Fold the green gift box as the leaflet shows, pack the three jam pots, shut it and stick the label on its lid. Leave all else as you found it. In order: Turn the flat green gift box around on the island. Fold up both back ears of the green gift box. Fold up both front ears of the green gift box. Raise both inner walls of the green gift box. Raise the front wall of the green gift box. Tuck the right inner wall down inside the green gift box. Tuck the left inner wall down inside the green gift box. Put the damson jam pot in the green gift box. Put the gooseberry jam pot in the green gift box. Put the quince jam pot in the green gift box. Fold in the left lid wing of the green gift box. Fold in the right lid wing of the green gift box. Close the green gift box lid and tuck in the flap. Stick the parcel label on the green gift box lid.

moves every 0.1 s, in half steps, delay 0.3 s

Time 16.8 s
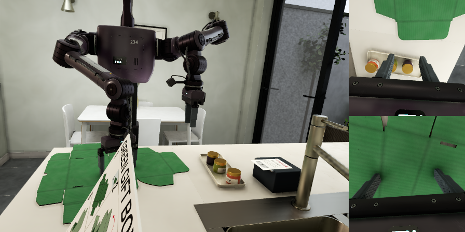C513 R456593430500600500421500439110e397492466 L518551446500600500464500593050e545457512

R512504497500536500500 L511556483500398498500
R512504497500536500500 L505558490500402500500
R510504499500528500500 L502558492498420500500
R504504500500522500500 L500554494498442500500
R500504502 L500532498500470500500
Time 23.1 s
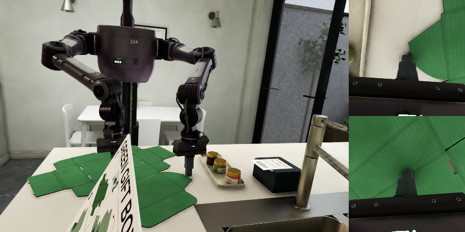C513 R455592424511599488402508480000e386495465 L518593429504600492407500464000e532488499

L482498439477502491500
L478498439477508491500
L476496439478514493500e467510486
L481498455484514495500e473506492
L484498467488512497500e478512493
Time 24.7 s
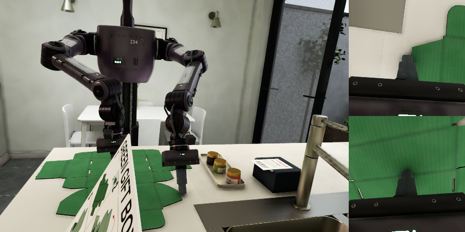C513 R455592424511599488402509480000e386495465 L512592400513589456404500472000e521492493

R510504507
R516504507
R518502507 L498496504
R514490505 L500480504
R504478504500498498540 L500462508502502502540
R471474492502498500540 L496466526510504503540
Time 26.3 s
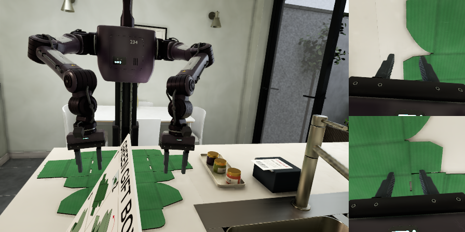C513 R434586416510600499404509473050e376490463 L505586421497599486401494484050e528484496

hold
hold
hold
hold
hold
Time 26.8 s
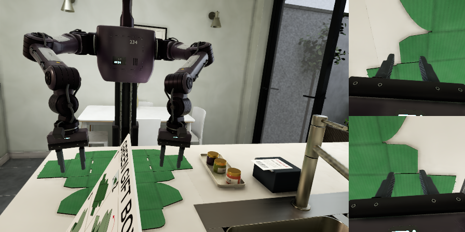C513 R423585413509600503405509471050e372489464 L501585429491600499401491488050e528483496

R496514496500494500500 L493516510500494500500
R493530488500490500500 L489532517500488500500
R496532492500492500500 L491532515500490500500
R500522498500496500500 L496522508
R498516502 L498516504
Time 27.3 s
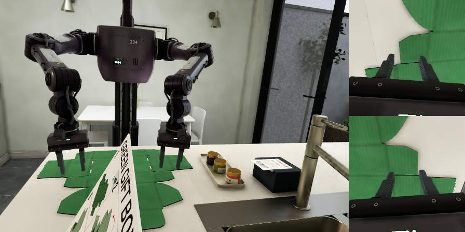C513 R423587412508600503406509468050e373489464 L500587431491600499401491485050e528484496

R498514506 L498514504500500500500
hold
R498504504
hold
hold
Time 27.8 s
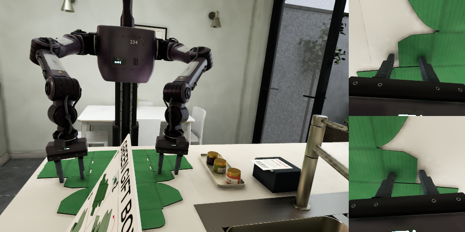C513 R423593410508600503407509465050e377493464 L500593431492600498402492482050e527488496

R498508504 L498508504
R498512504 L498512504
hold
hold
R508510508 L490510501
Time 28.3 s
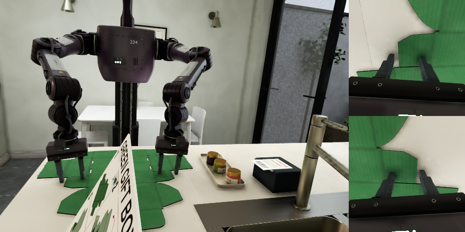C513 R423593410508600503407508465050e378493464 L500593431492600498402492482050e527489495

R517510509 L480508499
R521508511 L476508497
R523506511 L474506498
R519506511500498494500 L480506497496502506500
R515504509498498492500 L486504499494500506500
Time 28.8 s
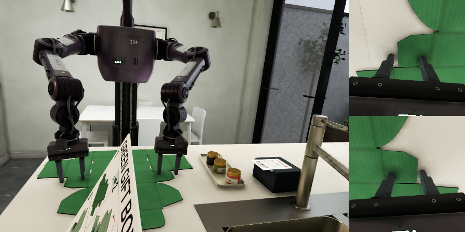C513 R423593410506600502406506466052e380493464 L499593431494600499402494482052e525489495

R513504509495500490500 L486502499490500505500
R512502507491500490500e468496502 L486502501486502503500e519496513
R512500507485500489500 L486498499480500503500
R512496507481500487500 L486496499476500503500
R514494507477500485500 L486494499474500501500
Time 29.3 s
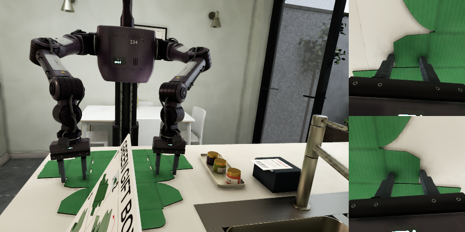C513 R424593411507600498406506466051e377493464 L498593431495600495402494481052e526489495

R514492507475500483500 L486492499472500502500
R514490507475502481500 L486490499470500502500
R514488507475504481500 L484488499470498504500
R516484507485512485500 L484484497478488507500
R520482505497520486500 L484480495489478511500e504500504
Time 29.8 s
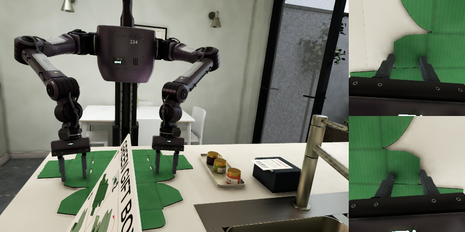C513 R425592411514597480406507466052e361492466 L498592431498597476402493481052e536488502

R522474503503514486500 L482474493495484514500
R522468507503504484500 L480468495495496514500
R529462510503498482500 L472460494493502516500
R537460514505498480488e494490500 L464460494495502520488
R545468515509498479500 L455466491497502522500
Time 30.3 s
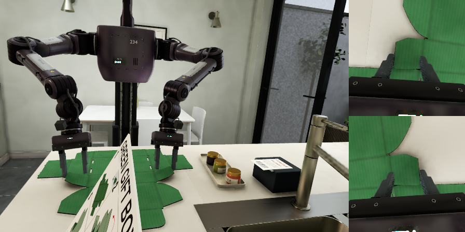C513 R425588410520592467404513477052e353493469 L497588430499592461405487470052e542487506

R545478513511496483479 L455480491501504520479
R545492513519494489500 L455492489511506517500
R543506516526492497500 L455506491519508517500
R541514516526492499500 L457514490521508515500
R539520514524492501500 L462520494521508513500e450508459
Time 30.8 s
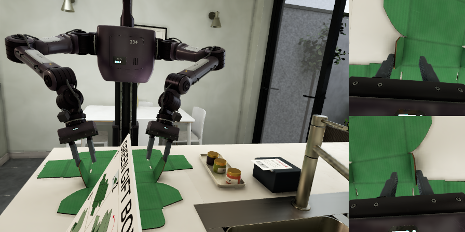C513 R435579413535590474407530477031e351491470 L487580428483590460409471472045e544486509

R533526512522492501500 L466524496521510511500
R525528511520490501500 L474526496519510509500
R517528509518490501500 L480530499517510509500
R512526507516490499500 L486528501513510509500
R506516506510494499500 L494516502508506506500
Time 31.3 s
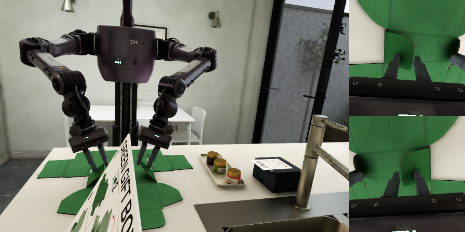C513 R446585416537593499409535477030e367493465 L477585425469593481410465473030e533488499

L498504502
hold
hold
R490480503497500510500 L508480506501500488500
R480462499493500522500 L519462509505500478500
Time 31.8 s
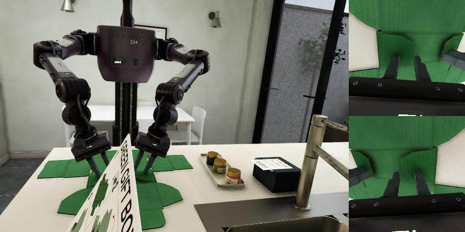C513 R448589416536593510410537476030e379495464 L475589424464593491411462475030e525492495

R468460494492500529500 L531460512508500471500
R456470495492500531500e530462492 L541470516508500469500
R447480491492500531500 L551480515508500469500
R446488495492500529500 L551488523508500471500
R456492531495500518500 L523490551505500482500
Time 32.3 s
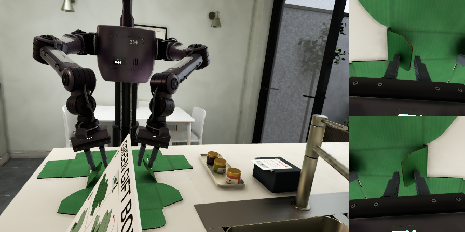C513 R443583415520598506406521474030e380490463 L480583426480598495406479474030e523486493

R464490570498500506521 L495490578502500492520e541488520
R463496590500498500500 L487496595500502500500e554492527
R457504589500496498500 L492504599500504502500e552498531
R453512583502494498500 L497512594500506504500e552504537
R452516579502494496500 L501516592500506504500e550508539
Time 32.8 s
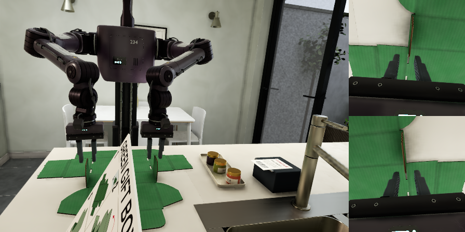C513 R431580423504600501404504474030e374484463 L486580438497600499404497474030e526480494

R452518579502494496500 L505518592500506504500e548510541
R452514577502494496500 L503514592500506504500e542510540
R450516579502494498500 L504516596500506504500e538510540
R452514575502494498500 L503514588498506504500e532510538
R471506548 L501508554
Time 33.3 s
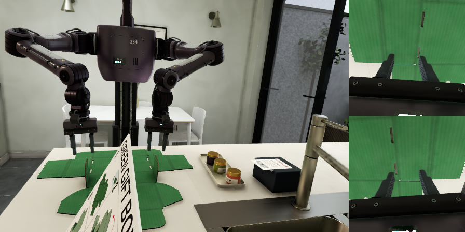C513 R418584445507600502405507469051e352485468 L486584464494600499402493479050e541481505

R491502517
hold
L502500500
hold
R500500504 L500500504
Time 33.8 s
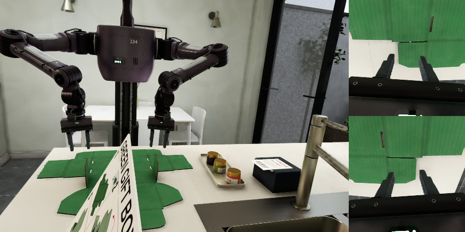C513 R410586457508600503406508466051e340486475 L486586478491600498402491482050e549482513

R498516504 L498516506
R498532504 L498532506
R498532502 L500534502
R502524502 L498526500
R510514505 L490514499
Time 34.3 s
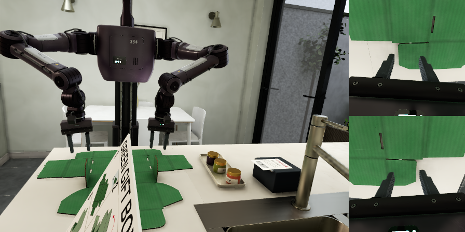C513 R410589457508600503406508466051e340487474 L487589479491600499402491482050e548483513

R518508507 L482508497
R523508509 L478508495
R523506509 L476506495
R516506507500498492500 L480506495496500506500
R514504505497498490500 L486504497494500506500
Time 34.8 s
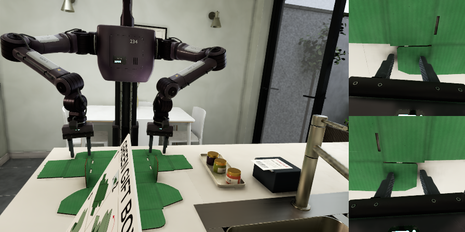C513 R411593457506600502406506466052e343490473 L486593478494600499402494482051e546486511

R514502505495500490500 L486502497490500507500
R514500505491500488500e484498509 L488500497486500505500e511498509
R514498505485500487500e477496513 L488498497480498505500e513498513
R514496505481500485500 L488494497476498503500
R514494505477500483500 L486494497472498502500
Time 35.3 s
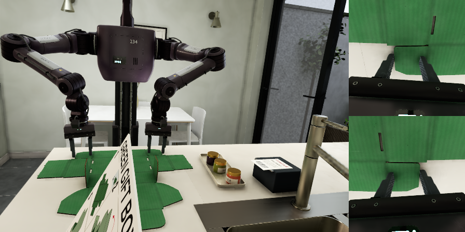C513 R412593458507600498406506466052e343490473 L485593478496600495402495482051e545487510

R514492505475502483500 L486492497470500502500
R514490505475502481500 L484490499468500502500e520518529
R516488507475502481500 L484488499470496504500e520526535
R518484507485512483500 L484484497478486507500
R520480505497520484500 L484480495489480511500
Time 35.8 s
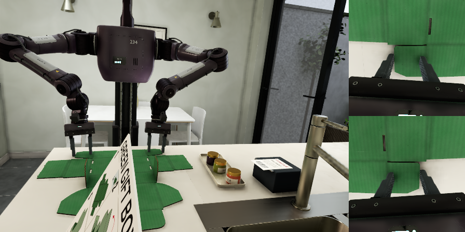C513 R412592457515596477406507466052e335490479 L485592477499596473402493481051e549487514

R520474503503514486500 L482472493495486514500
R522468507505504484500 L480468493495496516500
R529462510505498482500 L472462494493500518500
R537460512505498480488 L465460492493500520489
R545468515509498479500 L455466489497502522500
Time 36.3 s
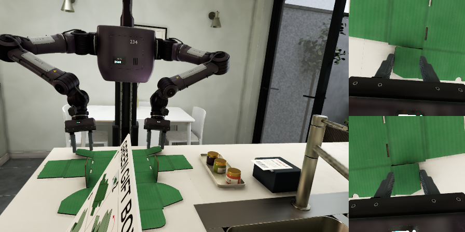C513 R413587457521592467404514477053e329491484 L484587477499592461405486471052e552490520

R543478514511498483479e506494492 L455476487503504522480
R543490514517494489500e523494477 L455490489511506519500
R543504514526492495500 L455504491519506517500
R543514514526492499500 L457514492521508515500e476500463
R539520514524492501500 L461520492521508513500e474504463
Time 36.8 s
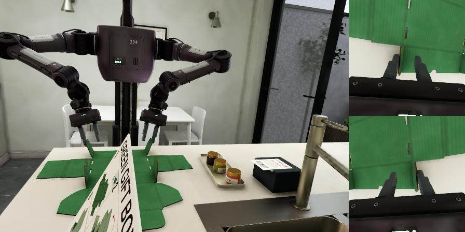C513 R422580460535590474407529477034e327488485 L475579474483590461409471472030e555488523

R533524512522492501500 L468526494519508511500
R527528510522490501500 L472528498519510511500
R519530509520490501500 L480530499517512509500
R512528507516490499500 L488528499512510507500
R506516504508494500500 L494516500508506506500
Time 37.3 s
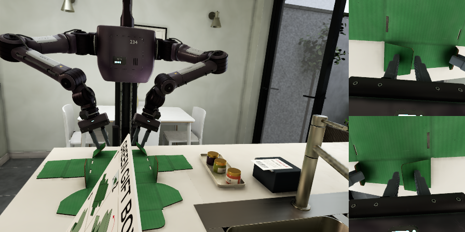C513 R433585463536593499409535477030e338490476 L464585471469593480411465473030e549490515

hold
R500500502
hold
hold
hold
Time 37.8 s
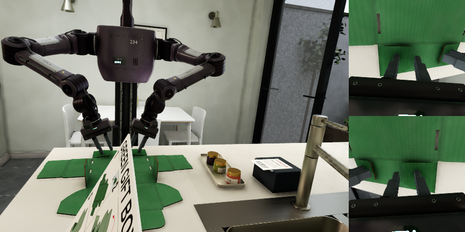C513 R435589463536593510410537476030e344493473 L462589471464593491411463475030e545493512

L500500502
L500502500
hold
hold
R492480500499498510500 L508480502503500490500
R482462497495498522500 L520462505505500478500
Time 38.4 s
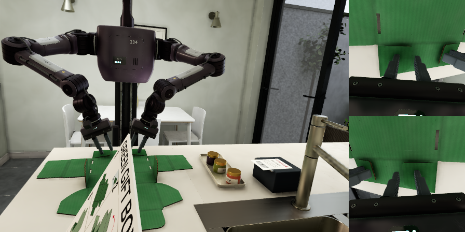C513 R435589463536593510410537476030e344493473 L462589471464593490411463475030e545493512

R469462488492500529500 L532462506506500472500
R457470484490500531500e529464480 L545472509508500467500e474462467
R451480481490500531500 L554482507508500467500
R452488473492500529500 L556488501508500471500
R477488451495500518500 L544488471505500482500
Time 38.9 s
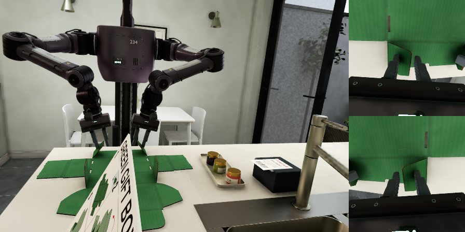C513 R430583461520598506406521474030e347489471 L467583472479598495406479474030e543488508

R502486430498500508520 L535484440502500492520
R490494428500498500500 L547494443500502500500
R464504438500496498500 L566504464500504502500e521492517
R441510449500496498500e475494509 L577512488498506504500e534492530
R429514458502494496500e471492512 L580514499498506504500
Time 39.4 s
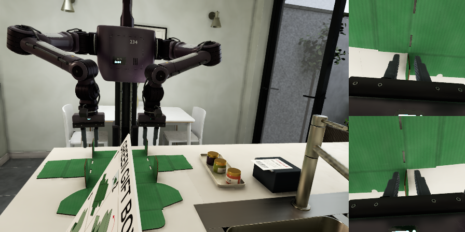C513 R423579448503600501404504473030e355483467 L480579464497600499404497473030e538482502

R425516458500494496500 L584516503498506504500
R425520458500494496500 L586520503498506502500
R427518458502494496500 L586520501498506502500
R434518460500494498500 L578518499500504504500
R459510476 L548510501500502502500
